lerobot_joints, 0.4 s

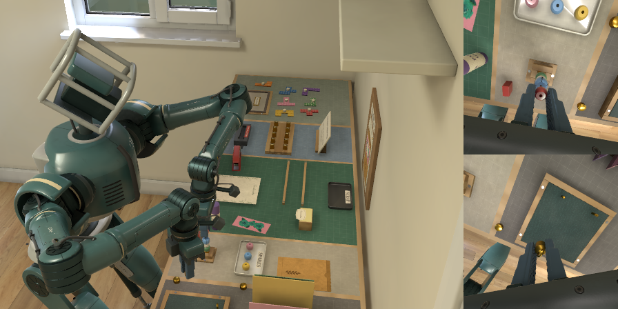R joints 112 45 -103 117 -74 86 -162, 386 -159 139, -1 0 -100, 79 -62 0, 15. L joints 108 23 -103 117 102 -78 102, 345 40 98, 0 0 -100, 20 -98 0, 17. Torso joints 303. Base. Camera 853 -1018 1104, -31 78 -54, 93 36 -2
{"right_j1.pos": 112.3, "right_j2.pos": 44.8, "right_j3.pos": -102.7, "right_j4.pos": 117.3, "right_j5.pos": -74.1, "right_j6.pos": 86.3, "right_j7.pos": -161.8, "right_grip.pos": 13, "left_j1.pos": 107.8, "left_j2.pos": 23.5, "left_j3.pos": -102.6, "left_j4.pos": 117.2, "left_j5.pos": 102.4, "left_j6.pos": -78.0, "left_j7.pos": 102.0, "left_grip.pos": 16, "t1.pos": 303.5, "forward.pos": 0.0, "left.pos": 0.0, "turn_left.pos": 0.0}

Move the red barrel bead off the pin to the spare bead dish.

{"right_j1.pos": 112.3, "right_j2.pos": 44.7, "right_j3.pos": -102.6, "right_j4.pos": 117.3, "right_j5.pos": -74.1, "right_j6.pos": 86.3, "right_j7.pos": -161.8, "right_grip.pos": 7, "left_j1.pos": 108.3, "left_j2.pos": 29.5, "left_j3.pos": -102.1, "left_j4.pos": 116.8, "left_j5.pos": 103.2, "left_j6.pos": -80.5, "left_j7.pos": 95.9, "left_grip.pos": 12, "t1.pos": 303.4, "forward.pos": -0.1, "left.pos": 0.0, "turn_left.pos": 0.0}
